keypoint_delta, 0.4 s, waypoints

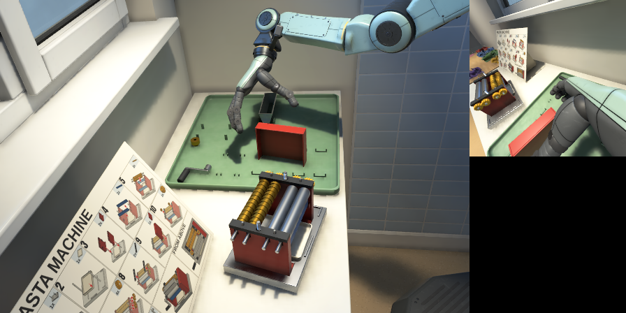R 21 582 965, 34 71 -62, -94 24 -25, 115, tips 19 -23 141, 27 136 143, 5 137 144, -16 137 139. Base. Camera 720, -7 59 81, 99 11 0

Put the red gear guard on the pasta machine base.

R549526540440469409424427471t500500500i500500501m500500500r500501500 B499500500
